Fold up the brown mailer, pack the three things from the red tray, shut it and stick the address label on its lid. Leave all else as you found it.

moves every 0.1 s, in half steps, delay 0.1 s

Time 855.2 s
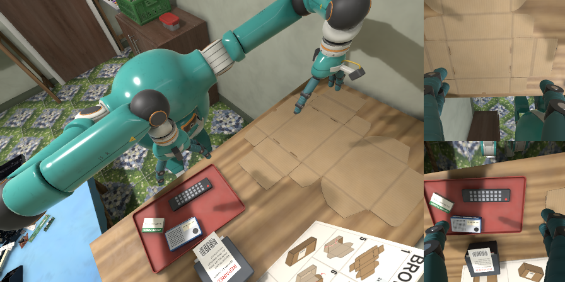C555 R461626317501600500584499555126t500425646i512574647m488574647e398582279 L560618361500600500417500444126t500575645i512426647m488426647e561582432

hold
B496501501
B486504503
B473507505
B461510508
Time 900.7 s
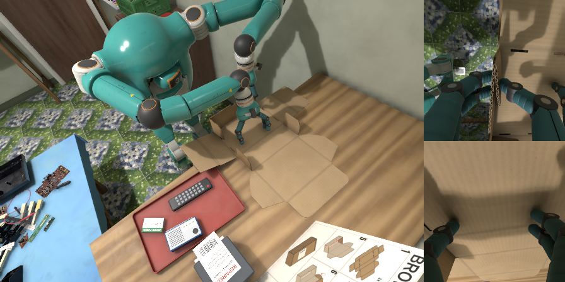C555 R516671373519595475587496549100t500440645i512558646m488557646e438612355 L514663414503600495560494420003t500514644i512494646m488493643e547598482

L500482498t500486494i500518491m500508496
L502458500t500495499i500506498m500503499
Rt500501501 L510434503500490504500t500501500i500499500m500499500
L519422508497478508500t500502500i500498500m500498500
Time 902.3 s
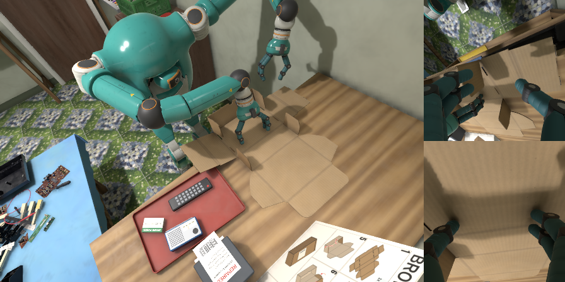C555 R516671373518595475587496549101t500440646i512559647m488557646e439612356 L543651430480593469596525515059t500539645i512462647m488463647e532582517

Ri500497500 L566562536504456519500
L547572525502468514500
L523578513503482506500
L500576498
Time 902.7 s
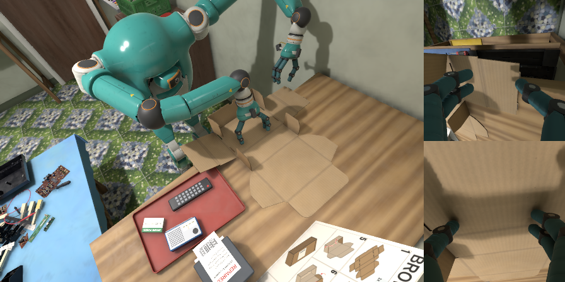C555 R516671373519595475587496549101t500440645i512559646m488557646e439612355 L557665438478591465581537545059t500539645i512462647m488462647e533584517

Rt500504501 L482554484
Ri500496501 L470522477
L478472483
L489436491
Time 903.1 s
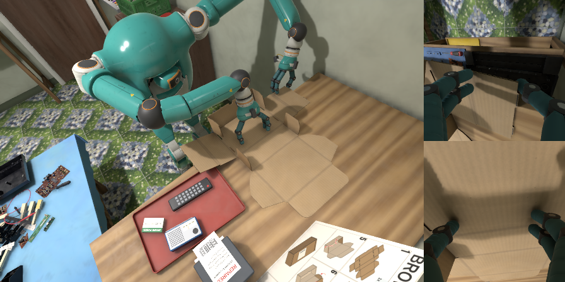C555 R516671373518595475587496549101t500440645i512559646m488557646e439612356 L554676436478591466580537548059t500539645i512462647m488462647e536588514

L491430493
L485440488
L485444488
Rt500505501 L483444486e493496509
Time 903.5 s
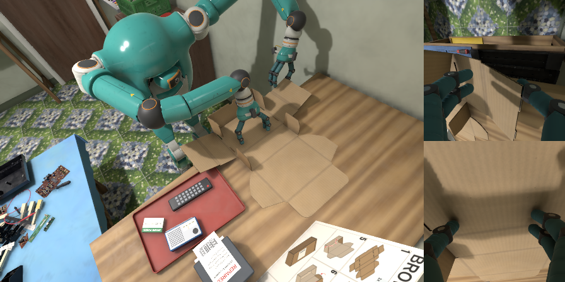C555 R516671373518595475587496549101t500440645i512559646m488557646e439612356 L551662433479591465580537548060t500540645i512462647m488462647e533583517

Ri500495502 L476446481
Rt500505502 L468446476
L466452476
L465452472
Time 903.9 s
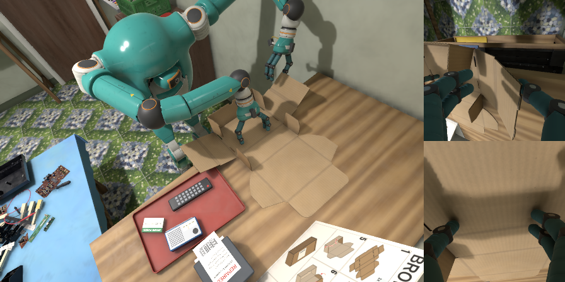C555 R516671373519595475587496549101t500440645i512559647m488557646e439612355 L545650430479591465580537548060t500540645i512462647m488462647e532582518

L463460470t500498500
Ri500495501 L461468470
R500516500 L459470469
Rt500505500i500494501 L459474469
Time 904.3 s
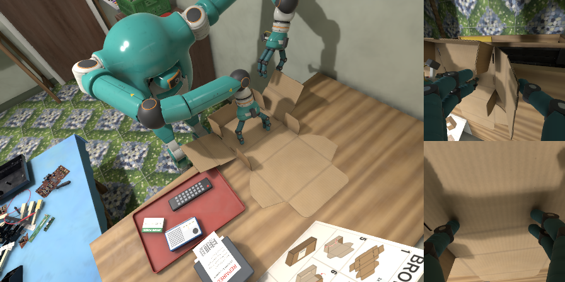C555 R516671373518595475587496549101t500440646i512559647m488557646e439612356 L537641424479591465580537548060t500540646i512462647m488462647e533582516

L452482464
Rt500506500 L444490460
L442494457
L452494464
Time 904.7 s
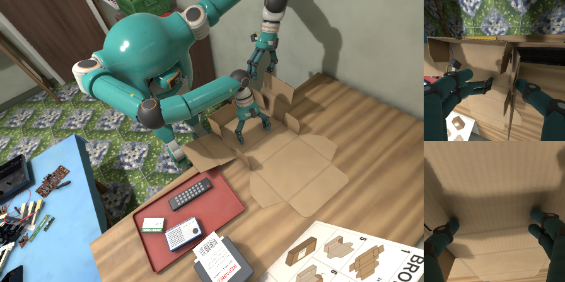C555 R516671373519595475587496549101t500440645i512559647m488557646e438612355 L526636416479591465580537548060t500539646i512462647m488462647e537584511

L500490498
Ri500494500 L551486534
L571484548
L565480546
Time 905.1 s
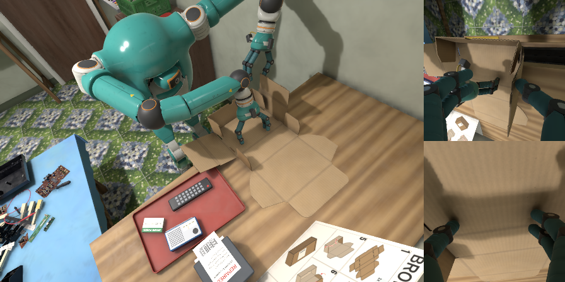C555 R516671373519595475587496549101t500440645i512559647m488557646e439612355 L527633417479591465580537548059t500539646i512462647m488462647e535583513

Ri500493501 L543466527
Rt500507501 L521456512t500500499
L508470503t500501500
hold
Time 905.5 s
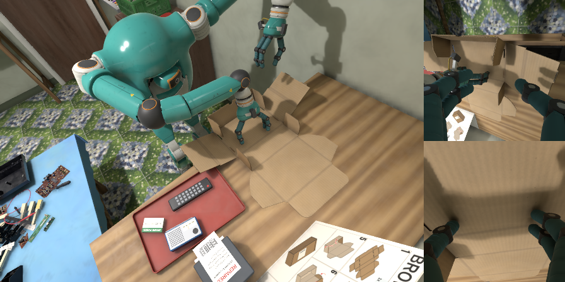C555 R516671373518595475587496549101t500440645i512559646m488557646e439612356 L535626422478591465580537548059t500538645i512462647m488462647e533581515

L502500498
Rt500507502
L503502492502500500500t500496500i500504500m500504500
Ri500492502 L515514459509498495500t500488500i500512500m500512500
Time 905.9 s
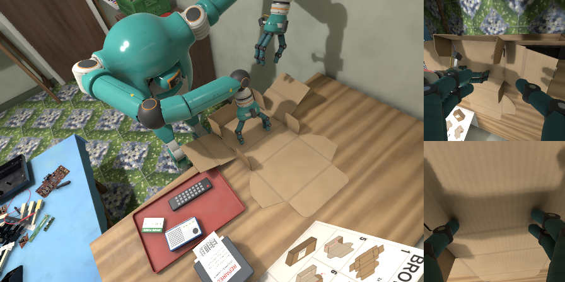C555 R516671373518595475587496549100t500440645i512559646m488557646e439612356 L535625422478591465580537548060t500539645i512462647m488462647e533582515

L531526421517498490500t500488500i500512500m500512500
Rt500507501 L537530403521498490500t500488500i500512500m500511500e559542370
L535530401523498489500t500494499i500505499m500505499e544534362
L535534405523498489500t500497500i500503500m500503500e527528362
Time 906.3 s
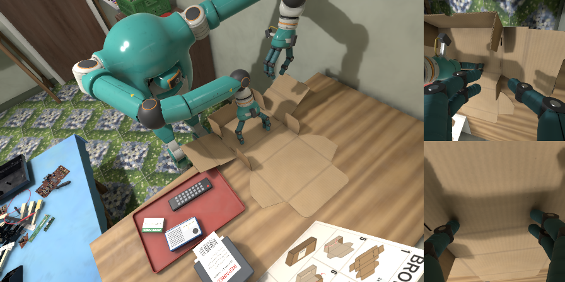C555 R516671373518595475587496549100t500440646i512558647m488557646e439612355 L542631406484596478581525553035t500526646i512474647m488474647e543589496

L536540407523498491500t500494498i500505499m500505499e511522362
L538550408527498495500t500486495i500510497m500511497
L538552414528500497500t500497500i500502500m500502500
L532552425527502497500t500504502i500498501m500498501
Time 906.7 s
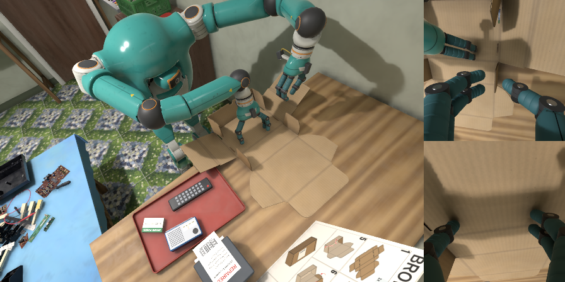C555 R516671373518595475587496549100t500441646i512558647m488557646e439612355 L549640386489599497581511557018t500517643i512481645m488481645e546595465

L527550437524502499500
Rt500508500 L524540450520500500500
L513524473512500499500
hold
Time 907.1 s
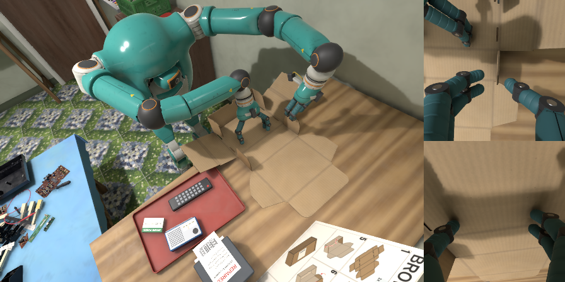C555 R516671373518595475587496549100t500441646i512558647m488557646e439612355 L554649374489598514582501557028t500523646i512478646m488478647e538599438

L504502500
hold
R500516500t500506501 L502508498t500495500i500505500m500505500
R500520500 L504528496
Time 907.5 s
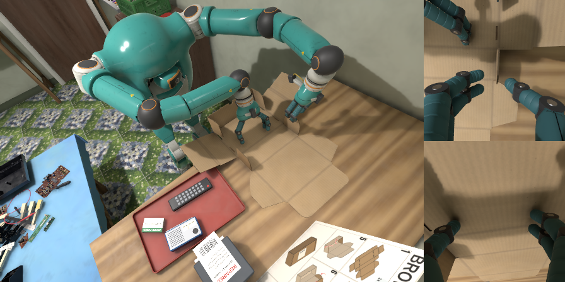C555 R516671373519595475587496549098t500442645i512558647m488557646e438612355 L555649374490598514582500557029t500524646i512478646m488478647e537599436

R500522500t500505501i500493501 L506546497500498500500t500495500m500505500
L508554497t500495500i500505500m500505500
L508552497500498500500t500495500i500505500m500505500
L504544496t500495500m500505500
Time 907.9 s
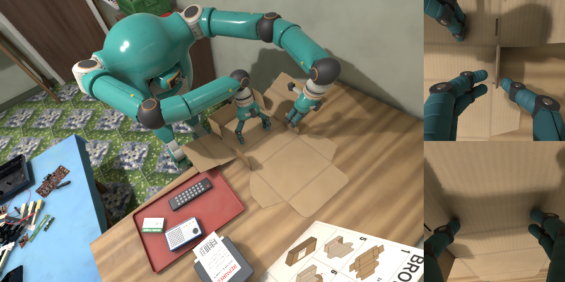C555 R516671373519595475587496549099t500442645i512558647m488557646e439612355 L556659374490598514581500558017t500517646i512483646m488484647e537603436

L502532498t500495500i500505500m500505500
Rt500505501 L502516498t500495500i500505500m500505500
Rt500504502i500494501 Lt500495500i500505500m500505500
Lt500495500i500505500m500505500
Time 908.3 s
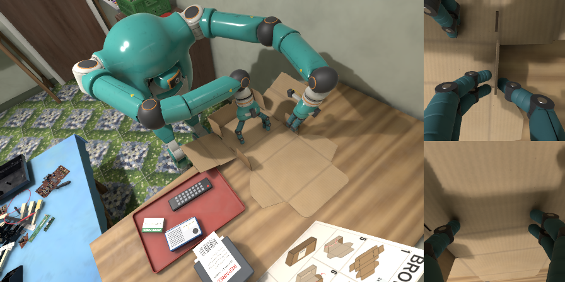C555 R516671373519595475587496549099t500442645i512558647m488557646e439612355 L556664374490598514581500558005t500511646i512489647m488489647e537606435

Lt500495500i500505500m500506500
Lt500499500i500505500
Rt500504501 L500500500t500493497i500505498m500505498
Ri500495501 L495492508t500483491i500511494m500512494
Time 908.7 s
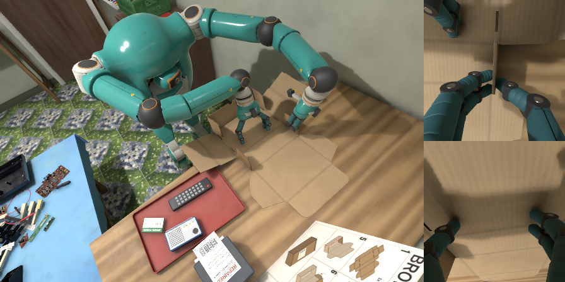C555 R517671373518595475587496549099t500442646i512557647m488557646e439612356 L556664374490598514581500558000t500510647i512492647m488493648e537606435

L490484515498500500500t500475484i500517490m500518489
L488480519492500495500t500475485i500518490
L485482523485500490500t500475485i500519490m500519490
Rt500503500 L483482524476498483500t500476486m500518491
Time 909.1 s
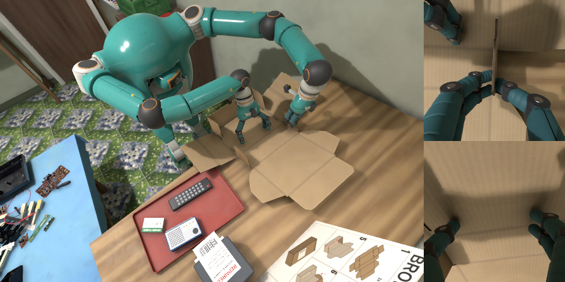C555 R517671373518595475587496550099t500441646i512557646m488557646e439612356 L554661377493599510581500558000t500507645i512493647m488494646e540605442

Ri500496501 L481482528468498476500
L476484532465500474500
L476490532464500476500
L476494532464500476500
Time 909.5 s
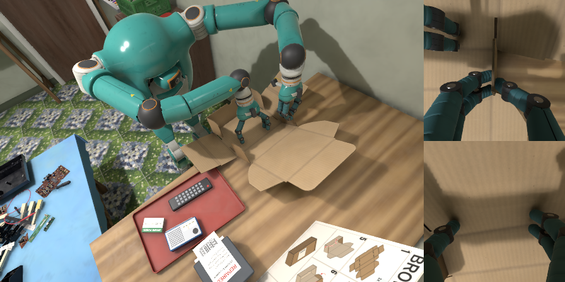C555 R516671373519595475586496550099t500441645i512557646m488557646e439612355 L550659382511598486581499559000t500507645i512493647m488494646e547602462

Ri500497502 L476498532464500476500
Rt500502501 L474504533464500476500
L474508533470500479500
Ri500497501 L474510531485502490500
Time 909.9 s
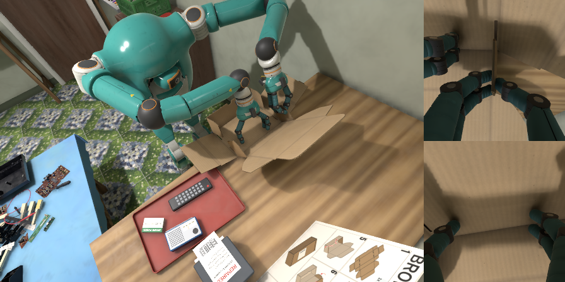C555 R516671373519595476586496550099t500442645i512557647m488557646e439612355 L545658389532585458581499559000t500507645i512493647m488494646e547600485

L477514530
Ri500498501 L479518528504500504500
L479520528
Rt500501501 L481524528506500505500i500520489m500517492
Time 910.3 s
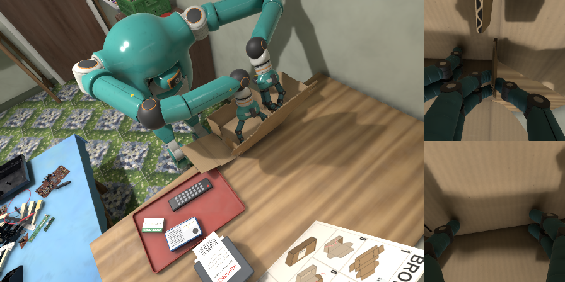C555 R516671373519595476586496550099t500441645i512557647m488557646e439612355 L541659394532584456581500559000t500507645i512492647m488494645e547599489

Ri500499501 L483522524
Ri500499500 L490516513
L495508506504500502500
Rm500501500 L498506502
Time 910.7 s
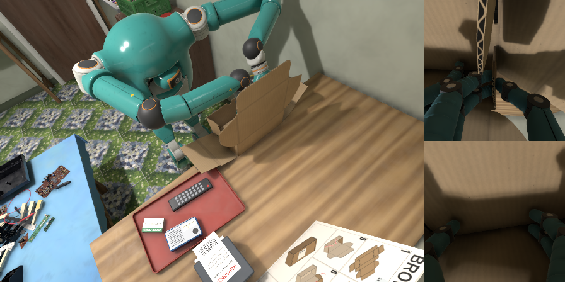C555 R516671374519595475586496550099t500441646i512557647m488557646e439612355 L538662398531585457581500559000t500507645i512492647m488494646e546599492

hold
Rt500500501
R496508496i500500501e496496496 L500506502
R488464499t500499500e491472487 L500512502
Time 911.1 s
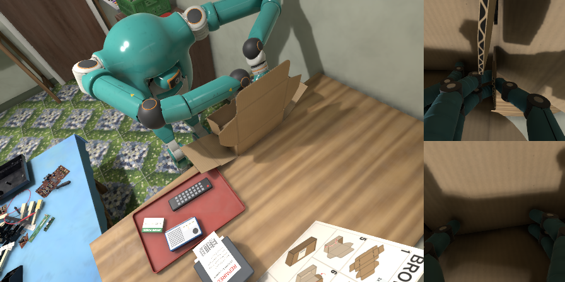C555 R516671373519595475586496550099t500442646i512557647m488558646e439612356 L538662398531585457581500559000t500507645i512492647m488494645e546599492

R480414502e486450480 L500514502i500521488m500516493
R477384506502504498500i500500499e486438482
R471390505506510497500i500501499e480442480 Le501498494
R458408497519524490500
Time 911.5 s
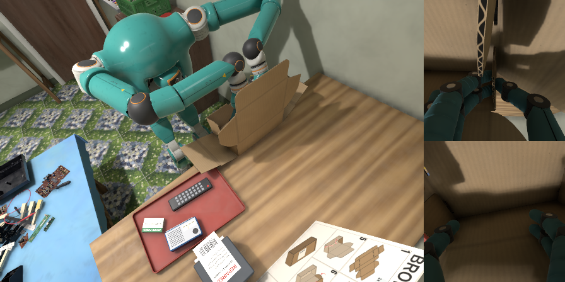C555 R511652374519595476588495548100t500441646i512557647m488558646e436603352 L538662398531585457581500559000t500507645i512492647m488494646e546599492

R449434488530538485500
R444460482536544484500
R446476482538546482500
R448488480538544482500
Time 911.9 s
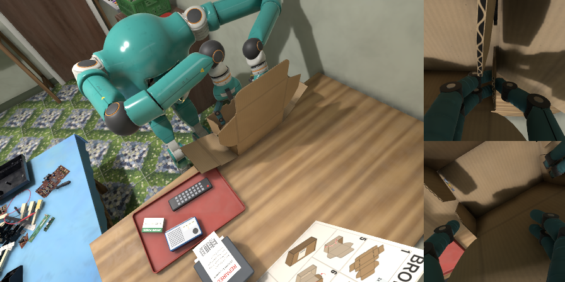C555 R500639372526596491595476519100t500441646i512558647m488558646e425599341 L538662398531585457581500559000t500507645i512492647m488494646e546598492

R448492480538544482500
R448498478542542487500
R450504476544540489500e412540462
R453510475546540489500e403542467
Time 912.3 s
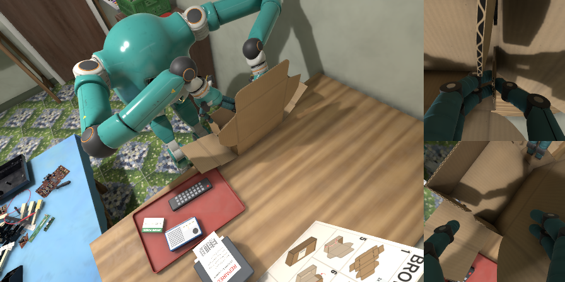C555 R487638368540591512589464473100t500441646i512558647m488558646e402609328 L538662398531585457581500559000t500507645i512492647m488494646e546598492

R453514475547536489500
R455522473549534491500
R459528473551534492500
R466538478551532492500 Li500522487
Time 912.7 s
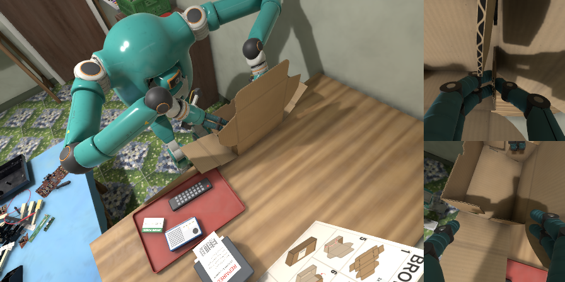C555 R478641363551581529577473442100t500441646i512558647m488558646e385617324 L538662398531585457581500559000t500507645i512492647m488494646e546598492

R476550481553528492500
R487568487553528490500
R497570492547524489500
R500542498527514493500
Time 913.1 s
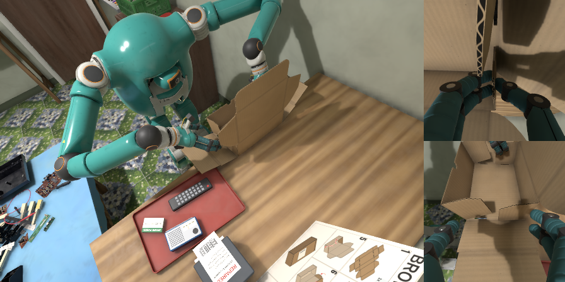C555 R474652360564562545560496420101t500441646i512558647m488558646e366633327 L538662398531585457581500559000t500507645i512492647m488494646e546598492

R502514498
hold
hold
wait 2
R500500502
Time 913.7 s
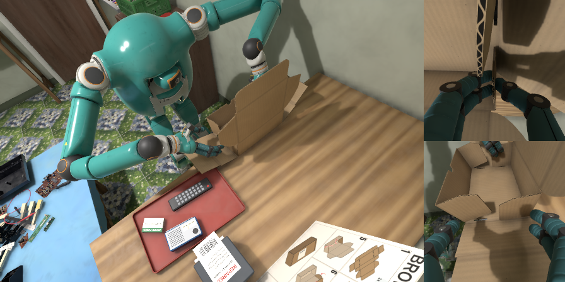C555 R474656360567557546557500418101t500441646i512558647m488558646e362639330 L538662398531585457581500559000t500507645i512492646m488494646e546598492

hold
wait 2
Rt500496499i500504500m500504500
Rt500483496i500517497m500517497
Rt500469489i500530491m500530491
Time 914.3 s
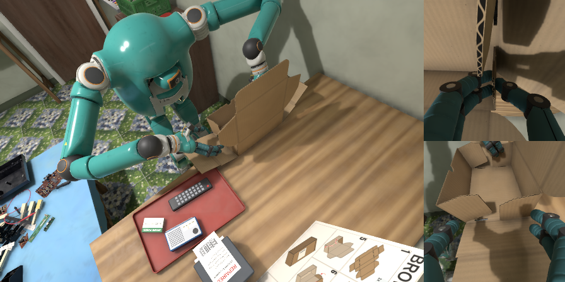C555 R474656360567557546557500418104t500439646i512560647m488560646e362639330 L538662398531585457581500559000t500507645i512492646m488494646e546598492

Rt500464482i500534486m500533486
Rt500473483i500529484m500529484 Lt500477487i500523487m500515494
Rt500485488i500518488
hold
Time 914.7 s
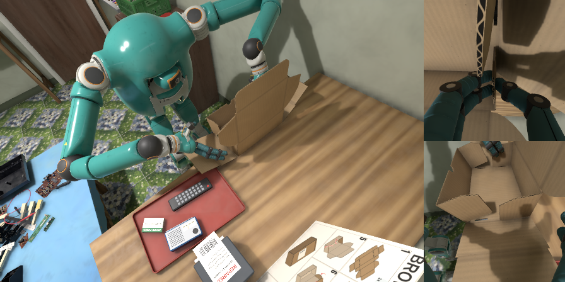C555 R474656360567557546557500418126t500401628i512598631m488598631e362639330 L538662398531585457581500559000t500507645i512492646m488494646e546598492

Rt500497498i500504497m500504497
hold
R511520507498498498500 L500512500
R526546517496498496500
R536558522495500493500
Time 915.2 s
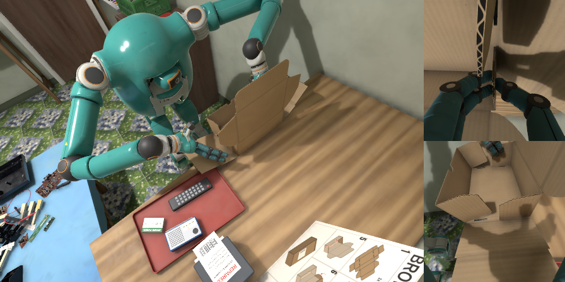C555 R475657360567557547557499418126t500398625i512600630m488600630e363640330 L538662398531585457581500559000t500507645i512492646m488494646e546598492

R538558524495500491500
R536542524499498490500
R536524524503500490500
R533514526505500491500
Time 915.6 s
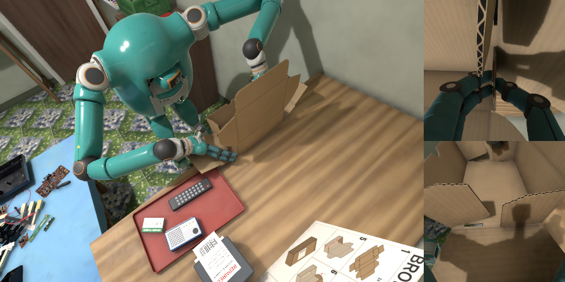C555 R483668365570554546558493419126t500398626i512600630m488601630e368648334 L538662398531585457581500559000t500507645i512492646m488494646e546598492

R533510526507500491500
R524506517507500493500
R509502509i500502499
Ri500502499
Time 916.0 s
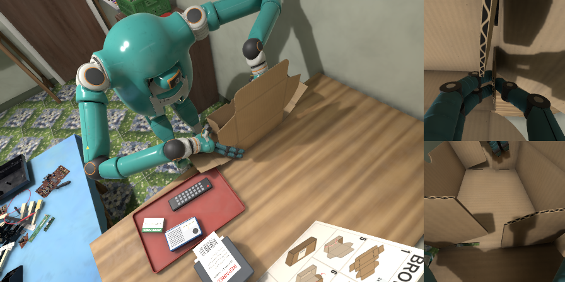C555 R490671370574547548557493418126t500398625i512601629m488601630e373654337 L538662398531585457581500559000t500507645i512492646m488494646e546598492

Ri500501499
Rt500502502m500498501 Li500524486
Rt500501500i500498501m500494503
R504500500m500494503
R504500498502500500500m500494503 L500512502
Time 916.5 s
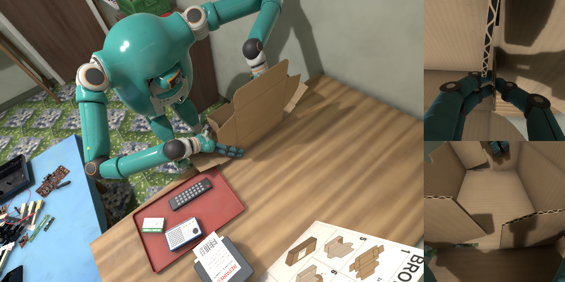C555 R490671370574547548557494418126t500398626i512602628m488598632e373654337 L538662398531585457581500559000t500507645i512492646m488494646e546598492

Rt500501501i500499501m500499501
R504500500502498500500t500504503i500497502m500498501
Rt500505504i500496503m500497502 L500510502
R502500498502500502500m500497502 L498510502
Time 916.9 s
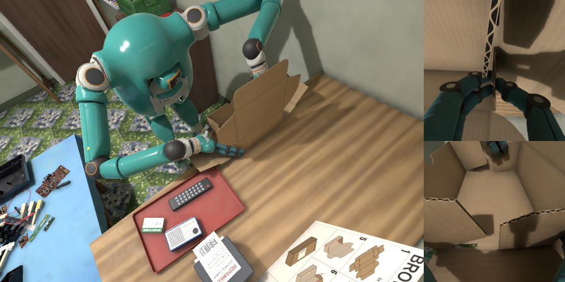C555 R490670370574546549557494418126t500399626i512601629m488593634e373655337 L538662398531585457581500559000t500507645i512493646m488494646e546598492

R502500498502500502500m500497502
R504502498502500500500t500503503i500496503 L498510504
R504502498502500500500
Rt500503503m500498501
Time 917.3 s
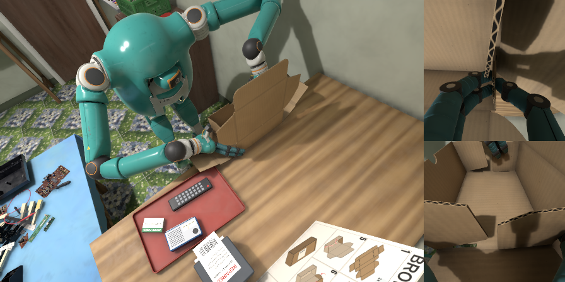C555 R490670370574545550558496418126t500401628i512599631m488590636e373655337 L538663398531585457581500559000t500507645i512492646m488494646e546598492

Rt500504503m500498501
Rm500498501
Rm500498501
hold
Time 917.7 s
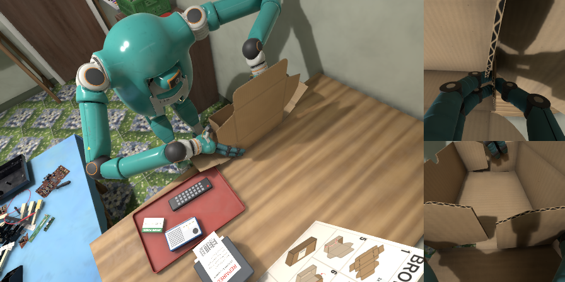C555 R490670370574545550558496418126t500402629i512597632m488589637e373655337 L538663398531585457581500559000t500507645i512492646m488494646e546598492

Rt500502502i500499501m500497502 Lt500479489i500521488m500513494
Lt500490496i500510495m500506498
Lt500501500i500499500m500499500
Lt500502500i500498500m500498500
Lt500503500i500497500m500497500
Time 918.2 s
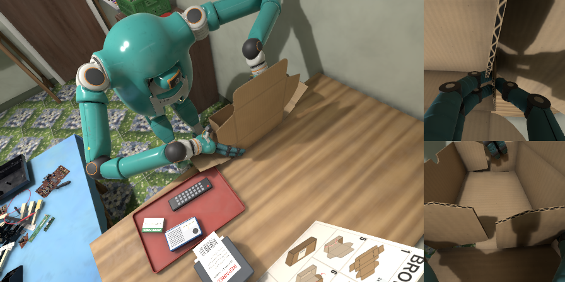C555 R490670370574545550558496418126t500402629i512597632m488588637e373655337 L538663399531585458581500559000t500509645i512491647m488493647e546598492

Ri500499500 Lt500503500i500496500m500496500
Lt500509500i500491500m500490500
Ri500498501m500497502 Lt500517500i500484500m500483500
Rt500503502i500498502m500496502 Lt500521500i500480500m500478500
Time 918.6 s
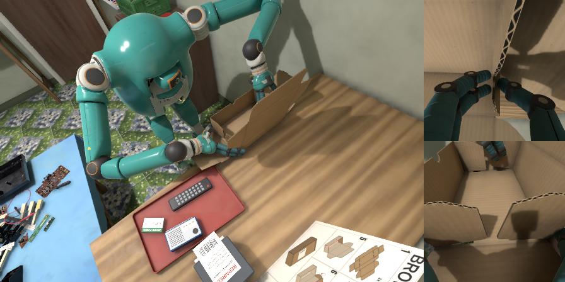C555 R491671370574545550558496418126t500403629i512597632m488587638e374655337 L538664399530586458581500559017t500518646i512483647m488484646e546598492

Rt500504503i500496503m500498501
Rt500505504i500495504
Rt500505504i500494504
R500500500t500505504i500495503m500498501
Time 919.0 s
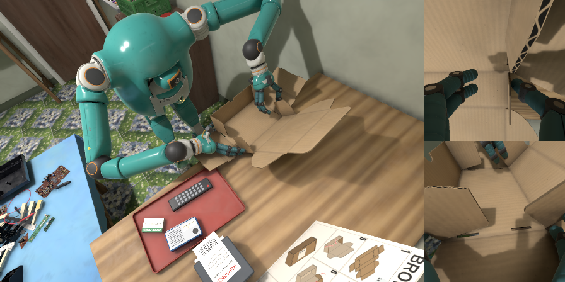C555 R491671370574545550558496418126t500406632i512594634m488585639e374655337 L538664399530586458581500559048t500533646i512468647m488468647e546598492

Rt500506504i500494503
Rt500506504i500494503m500497502 L500500500
Rt500508505i500492504m500497502 L498482504
Rt500508504i500493503m500497501 L493454509500502500500
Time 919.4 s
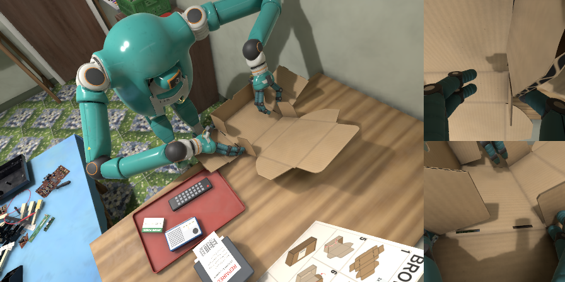C555 R491670370574546550557496418126t500413637i512588638m488583640e374655337 L538663399530586458581500559049t500534646i512467647m488467646e546598492

Ri500494503 L490434519506512499500
Rt500501501i500499501m500502499 L489428529512528497500
Rt500497499i500501500m500499502 L492428537520548498500
Rt500495498i500503499m500500502 L491434545528568497500
